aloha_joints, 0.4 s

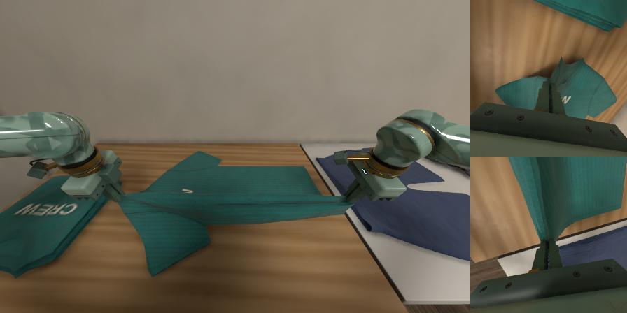R joints 124 65 -107 115 -119 97 -70, 505 -315 138, 19 0 -98, 98 0 19, 4. L joints -32 121 43 115 121 -79 -20, 505 317 141, 20 -1 -98, 98 0 20, 4. Torso joints 223. Base. Head 0 34. Camera 206 0 475, 83 0 -56, 0 -100 0
[-0.565, 2.115, 0.758, 2.007, 2.117, -1.386, -0.345, 0.03, 2.156, 1.133, -1.859, 2.004, -2.082, 1.696, -1.226, 0.04, 0.223, 0.000, 0.000, 0.000, 0.000, 0.599]

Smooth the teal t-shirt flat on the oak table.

[-0.554, 2.109, 0.757, 2.017, 2.112, -1.388, -0.338, 0.00, 2.162, 1.135, -1.857, 2.011, -2.089, 1.699, -1.223, 0.05, 0.223, 0.000, 0.000, 0.000, 0.001, 0.600]
